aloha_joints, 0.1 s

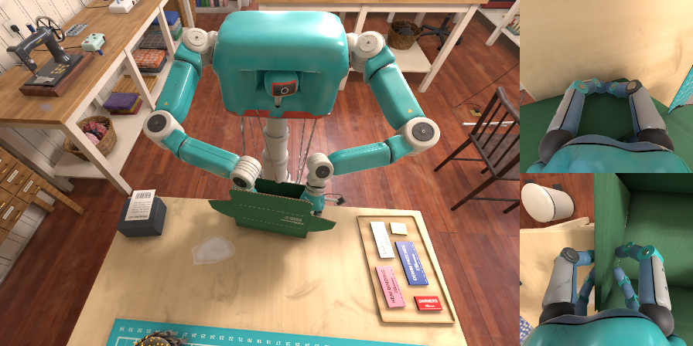R joints 68 26 -69 86 73 -97 28, 441 -104 949, -8 -14 -99, 74 65 -15, 27, tips 0 -18 121, 25 0 121, 0 23 122, -19 0 121. L joints 60 39 -76 105 -140 73 123, 486 124 922, 46 -6 -88, 70 64 32, 12, tips 0 7 120, 7 0 120, 0 -18 120, -19 0 120. Torso joints 547. Base. Camera 831 6 1683, -58 -6 -81, -8 100 -2
[1.054, 0.684, -1.332, 1.836, -2.446, 1.281, 2.142, 0.09, 0.000, 0.007, 0.120, 0.007, 0.000, 0.120, 0.000, -0.018, 0.120, -0.019, 0.000, 0.120, 1.180, 0.462, -1.200, 1.493, 1.273, -1.697, 0.490, 0.22, 0.000, -0.018, 0.121, 0.025, 0.000, 0.121, 0.000, 0.023, 0.122, -0.019, 0.000, 0.121, 0.547, 0.000, 0.000, 0.000]

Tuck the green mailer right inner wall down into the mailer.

[1.046, 0.677, -1.341, 1.816, -2.452, 1.280, 2.145, 0.00, 0.000, -0.002, 0.115, -0.006, 0.000, 0.112, 0.000, -0.008, 0.115, -0.006, 0.001, 0.115, 1.167, 0.422, -1.177, 1.384, 1.396, -1.759, 0.411, 0.11, 0.000, -0.019, 0.121, 0.027, 0.000, 0.122, 0.000, 0.018, 0.121, -0.017, 0.000, 0.120, 0.547, 0.000, 0.000, 0.000]
